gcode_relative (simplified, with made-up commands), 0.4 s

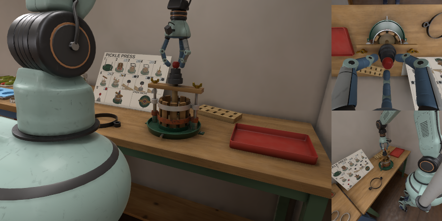R 459 -71 268, 0 0 -100, 49 87 0, 44, tips 0 -31 147, 26 15 146, -26 15 146. Base. Camera -321 -384 366, 86 39 -32, 42 -91 2

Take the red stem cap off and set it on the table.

G91 G1 X0.3 Y1.8 Z1.0 A0.0 B0.0 C0.0 S35.3
M100 (thumb) 0.0 5.6 0.8
M100 (index) -4.0 -2.1 1.0
M100 (middle) 3.3 -2.2 0.9
